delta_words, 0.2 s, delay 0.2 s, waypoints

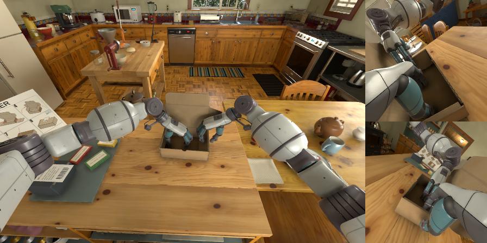R 129 587 537, -13 99 2, -99 -13 10, 27, tips 21 35 153, 30 82 155, 6 82 155. L -25 626 537, 0 100 0, -100 0 8, 60, tips 22 -18 153, 30 -99 155, 6 -98 154. Base. Head 9 41. Camera 649, 0 66 75, 100 0 0

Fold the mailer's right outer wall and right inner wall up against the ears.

R right 1 down 4 away 3 tipleft 1 close 1t500499500i501499500m500498499 L down 22 near 2 tipright 1 close 15t498495501i501499500m500500500 B500500500 E501500
